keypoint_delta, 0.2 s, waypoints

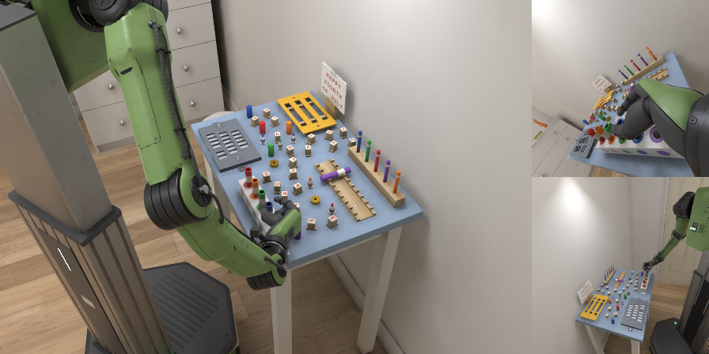R -21 826 781, -41 20 89, 91 4 42, 12, tips 15 27 125, 15 64 126, 7 45 62, -10 43 56. Base. Camera 927, -3 69 73, 100 4 0

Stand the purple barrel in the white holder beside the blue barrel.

R523480534489516490499524494t500497500i500506500m500499506r500499505 B500500500
